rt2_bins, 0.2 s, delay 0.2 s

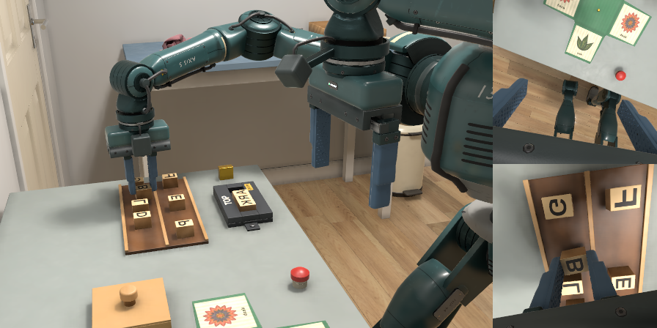R 576 -323 43, 0 0 -100, -100 6 0, 29. L 448 175 239, 0 0 -100, 0 -100 0, 110. Base. Camera 783 671 502, -36 -85 -39, -92 40 -2

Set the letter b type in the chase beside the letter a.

0 110 134 134 128 128 125 216 128 128 128 128 128 128 0 128 128 128
